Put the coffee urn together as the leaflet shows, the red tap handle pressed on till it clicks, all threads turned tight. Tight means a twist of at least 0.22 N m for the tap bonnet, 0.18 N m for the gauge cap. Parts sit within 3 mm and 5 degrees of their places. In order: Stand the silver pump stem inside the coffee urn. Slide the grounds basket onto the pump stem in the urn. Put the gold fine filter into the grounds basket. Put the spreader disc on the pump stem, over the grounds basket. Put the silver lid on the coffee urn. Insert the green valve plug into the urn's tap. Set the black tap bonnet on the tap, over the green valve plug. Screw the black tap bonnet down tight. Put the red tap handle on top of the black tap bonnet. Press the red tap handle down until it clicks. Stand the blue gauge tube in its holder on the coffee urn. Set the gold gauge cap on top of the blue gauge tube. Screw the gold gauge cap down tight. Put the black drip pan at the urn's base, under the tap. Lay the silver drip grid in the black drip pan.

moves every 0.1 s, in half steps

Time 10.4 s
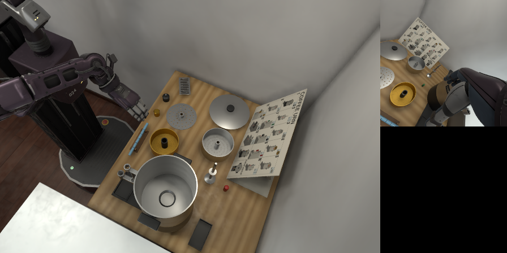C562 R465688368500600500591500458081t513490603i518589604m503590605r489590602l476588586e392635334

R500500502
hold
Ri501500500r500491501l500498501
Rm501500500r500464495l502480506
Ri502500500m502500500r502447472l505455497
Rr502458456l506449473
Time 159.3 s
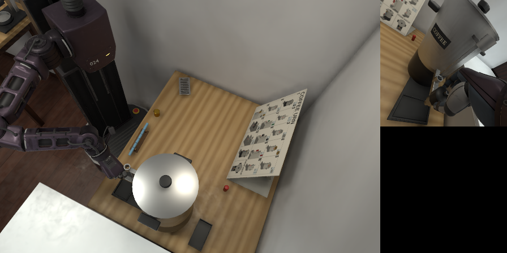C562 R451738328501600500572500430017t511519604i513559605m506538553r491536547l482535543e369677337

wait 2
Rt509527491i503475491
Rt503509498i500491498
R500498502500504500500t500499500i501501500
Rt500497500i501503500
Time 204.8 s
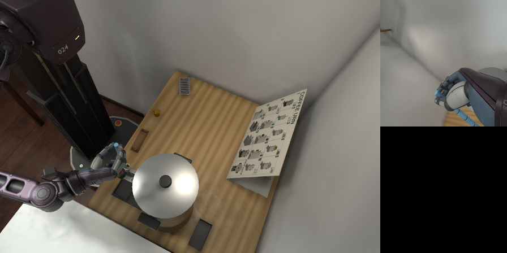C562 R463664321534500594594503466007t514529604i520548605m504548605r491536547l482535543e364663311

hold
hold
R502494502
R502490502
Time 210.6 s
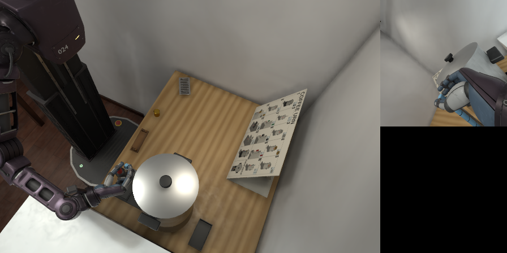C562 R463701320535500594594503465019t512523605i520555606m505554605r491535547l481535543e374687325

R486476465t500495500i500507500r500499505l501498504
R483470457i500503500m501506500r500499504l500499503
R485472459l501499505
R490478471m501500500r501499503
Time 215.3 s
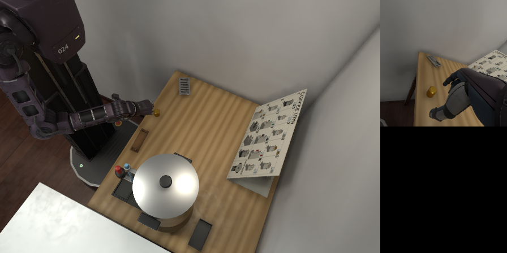C562 R465757407498597523587490549038t513505605i513574606m505537562r492533556l482533550e387706360

R558562562466484496500
R547550551472488496500
R534536538478490497500
R517520521488494497500
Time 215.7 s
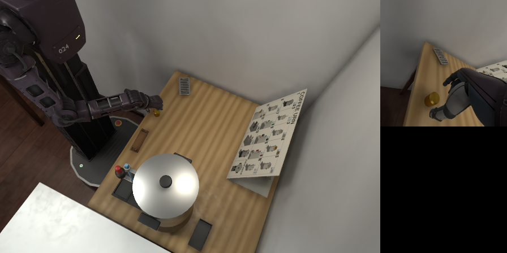C562 R476768418499600502581499559038t513505605i513574606m505537562r492533556l482533550e400707373

R509510509494498498500
hold
hold
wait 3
R500502500
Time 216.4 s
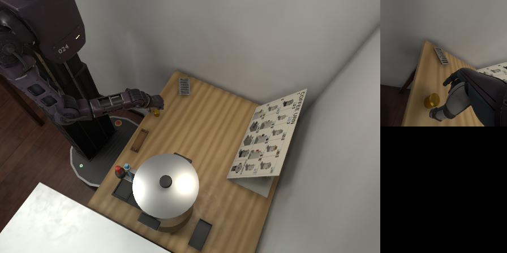C562 R476769418500600500581500559038t513505605i513574606m505537562r492533556l482533550e401707374

hold
hold
hold
R500518498t500504500i500497500
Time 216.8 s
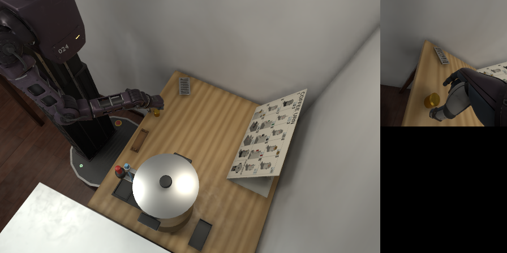C562 R476769418500600500581500559038t513505605i513574606m505537562r492533556l482533550e401707374

R500534498
R500542498t500504500i500496500
R502538498498500500500t500503500i500496500
R502524498t500503500i500496500
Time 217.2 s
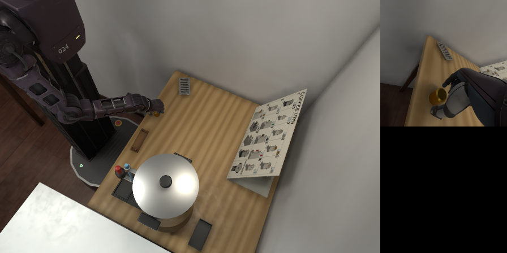C562 R476777418500600500581500559031t513510605i513569606m505537562r492533556l482533550e404706376

R500510500t500503500i500496500
Rt500504500i500495500
Rt500504500i500495500
Rt500504500i500494500
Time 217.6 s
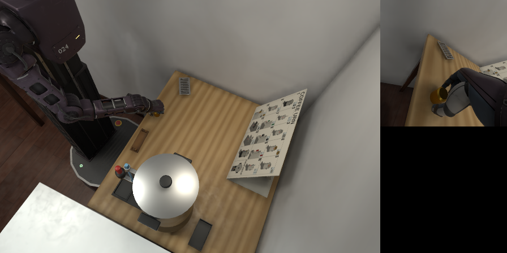C562 R476777418500600500581500559023t513514605i513563606m505537562r492533556l482533550e404706376

Rt500504500i500494500
Rt500504500i500494500
Rt500505500i500493500
Rt500505500i500493500
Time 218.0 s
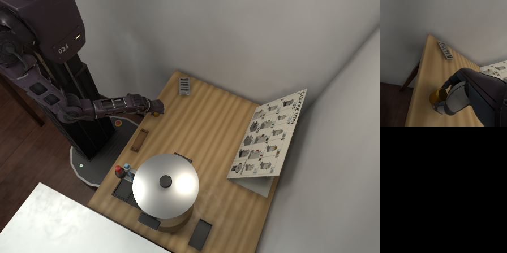C562 R476777418500600500581500559016t513518605i513557606m505537562r492533556l482533550e404706376

Rt500502499i500497499
Rt500509498i501491497m500500499r500500499l500500499
Rt501517496i502484495m500500497r500500497l500500498
Rt502521494i503481493l501500498
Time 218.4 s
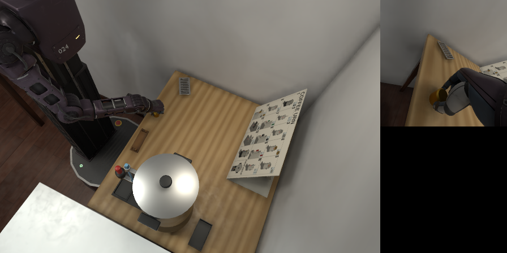C562 R476778418500600500581500559015t513519605i513555605m505537560r492534554l482533549e404706376

R502490500m500500497r500500497l501500498
R502472498t502521494i503480493m500500497l501500498
R503450484500496500500r500500498l500500498
R507434459500490500500m500500497r500500498l500500498
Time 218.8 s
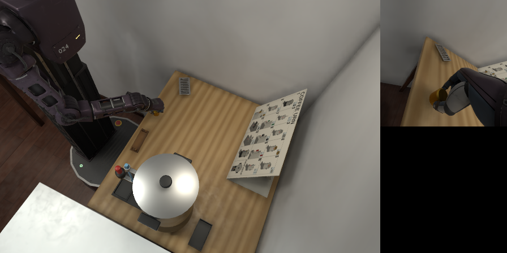C562 R476771415500600500580500560014t513519604i512555605m505537557r492533551l483533546e403706374

R514426439500484500500
R517426425500480500500m500500498r500500498l500500498
R517428419500478500500m500500498r500501498
R515426415500478500500
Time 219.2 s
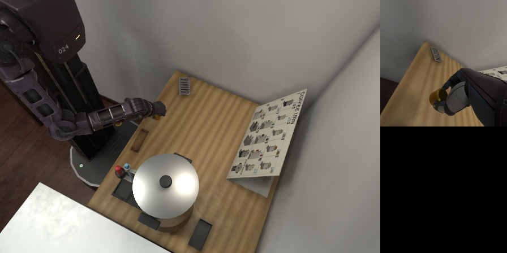C562 R479758402500600499572500569014t513519604i512555605m505537555r492534549l482533544e404703358

R511426417500480502500
R509426415500480502500m500501499r499501499l500501499
R505426420500480500500
R501426418500478500500
